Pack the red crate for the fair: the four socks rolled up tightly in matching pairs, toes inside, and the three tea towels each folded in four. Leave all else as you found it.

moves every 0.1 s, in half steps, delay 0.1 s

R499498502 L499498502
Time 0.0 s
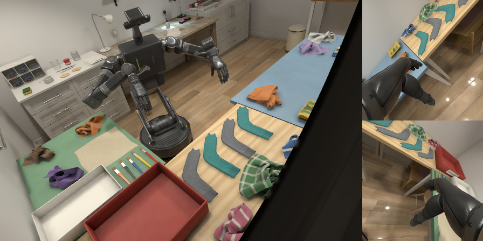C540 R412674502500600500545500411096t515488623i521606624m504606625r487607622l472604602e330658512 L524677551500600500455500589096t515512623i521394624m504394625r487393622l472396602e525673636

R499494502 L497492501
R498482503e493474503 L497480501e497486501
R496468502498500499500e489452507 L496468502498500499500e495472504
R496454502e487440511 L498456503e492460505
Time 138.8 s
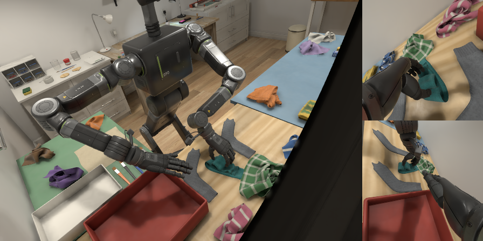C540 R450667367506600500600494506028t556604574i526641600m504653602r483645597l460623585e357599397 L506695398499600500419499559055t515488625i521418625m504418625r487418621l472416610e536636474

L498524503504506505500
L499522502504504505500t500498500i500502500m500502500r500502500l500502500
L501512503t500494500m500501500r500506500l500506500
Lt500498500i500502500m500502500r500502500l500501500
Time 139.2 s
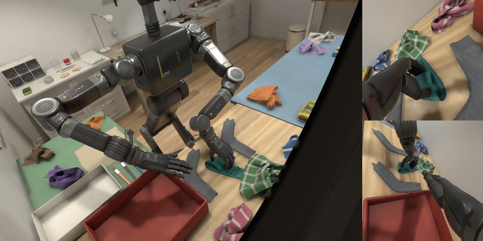C540 R450667367506600500600494506028t556604574i526641600m504653602r483645597l460623585e357599397 L505700398496600504421495561054t515488625i521419625m504419625r487418621l472417610e536638475

Lr500505500l500504500
L499498502t500494499i500504500m500503500r500505500l500504500
L499498502498500499500t501488498i500507499m500504499
Lt501485498i500508499m500505499l500503500
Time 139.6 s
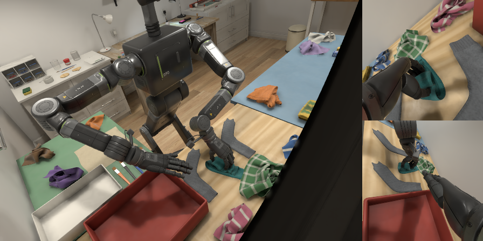C540 R450667367506600500600494506028t556604574i526641600m504653602r483645597l460623585e357599397 L505700398496600504421495561047t515483624i521422625m504421625r487424621l472422610e536638475

Lt501487498i500508499m500506499r500504500l500504500
L501500503t500491499i500507500m500505500r500504500l500505500e495508504
Lt500493499i500506500m500506500r500505500l500505500
Lt500494499i500505499m500505500r500505500l500505500
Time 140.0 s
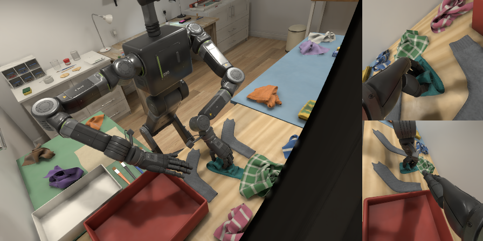C540 R450667367506600500600494506028t556604574i526641600m504653602r483645597l460623585e357598397 L505701398496600503421495561025t516469622i521431625m504428624r487429621l472427610e535639475

L499498502498500499500t500494499i500505499m500505500r500505500l501505500
Lt500495499i500505499m500505500r500505500l501505500
Lt500496499r500504500
Lt500496499i500504500m500504500r500504500l500504500
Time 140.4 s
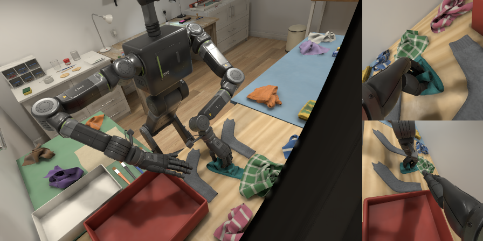C540 R450667367506600500600494506028t556604574i526641600m504653602r483645597l460623585e357598397 L505701398497600503421496561013t516463622i521437624m504434625r487435621l473433610e535639475

Lt500496499
L501498503498500499500i500504499m500503499r500503500l500503500
Lt500496499i500504499m500503499r500503500l500502500
L501498503500500500500t500495499l500502500
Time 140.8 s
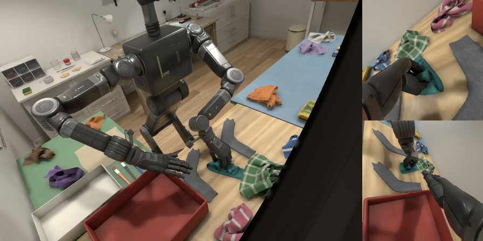C540 R450667367506600500600494506028t556604574i526641600m504653602r483645597l460623585e357598397 L505701398497600502421497561009t516462621i521439624m504437624r487439622l473437610e535639475

hold
Li499504499r500501500
Li499505499m501502500r500502500l500501500
Lt500495499
Lm500503500l500502500
Li500505499
Lt500494498i500506499m500503499r500501500
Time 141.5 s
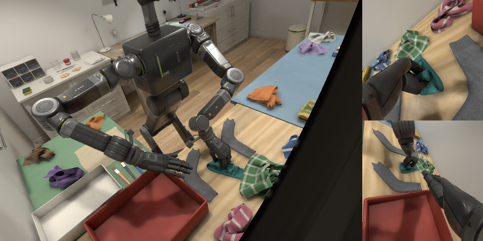C540 R450667367506600500600494506028t556604574i526641600m504653602r483645597l460623585e357598397 L505700398497600502421496561007t516461622i521439624m504439625r487442622l472440610e535639475

Lt500493498r500502500l500501500
L501500503502500504500i500506498m500503499l500502500
L502498501508500510500i500506498
L502494501513500517500i500507498m500503499r500501500
L500490500517500522500t500492497
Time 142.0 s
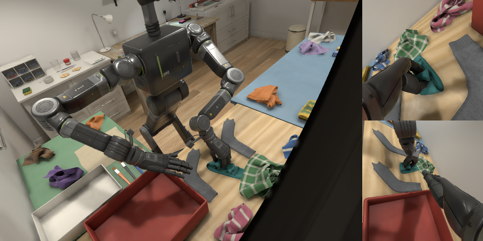C540 R450667367506600500600494506028t556604574i526641600m504653602r483645597l460623585e357598397 L505701398494600505421492561006t516461622i521440625m504440624r487443622l472442610e535639475

L500490500518500525500
L500490500518500525500m500503499r500501500
L502490501518500525500e500482488
L498492503518500525500e501474482
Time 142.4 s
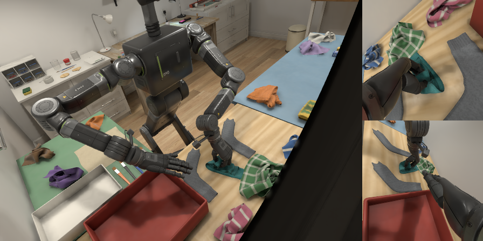C540 R450667367506600500600494506028t556604574i526641600m504653602r483645597l460623585e357598397 L504699399477596517424471559006t516461623i521441625m504440624r487444622l472442610e535638475

L493494508520498526500l500501500e499474483
L488494512521498527500e496478484
L487492511520498528500e492484486
L487496511520498528500e488490486
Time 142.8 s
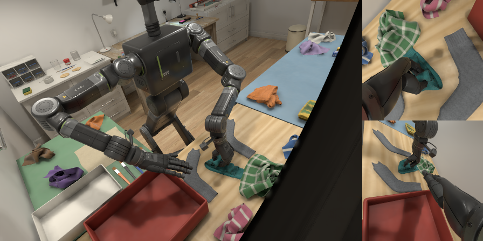C540 R450667367506600500600494506028t556604574i526641600m504653602r483645597l460623585e357598397 L502697400459586531432449552005t516461623i521441625m504441624r487445622l472443610e536633472

L487496511521496527500e486488485
L488496512517496522500e487492487
L486496512512498519500e487500490
L485500514511500516500e487504494
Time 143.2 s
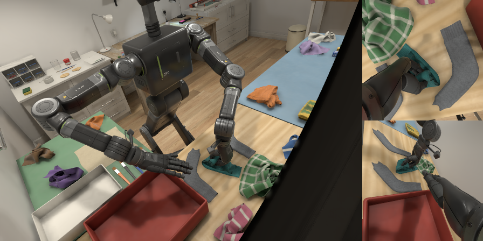C540 R450667367506600500600494506028t556604574i526641600m504653602r483645597l460623585e357598397 L498696402443572541442430542005t516461623i521441625m504441624r487445622l472443610e534631469

L484502516511500516500e488502493
L485500514511498516500e490500494
L485498514510498515500e491498492
L485500514510500515500
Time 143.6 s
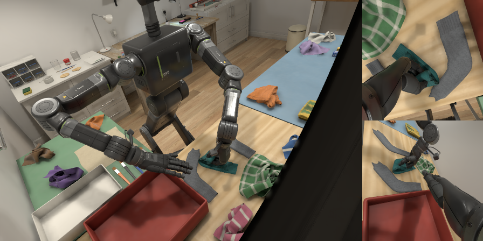C540 R450667367506600500600494506028t556604574i526641600m504653602r483645597l460623585e357598397 L494696405435560546451420535005t516461623i521441625m504441624r487445622l472443610e532631468

L485500514510500515500
L488500512508498510500
L494498506504498505500
hold
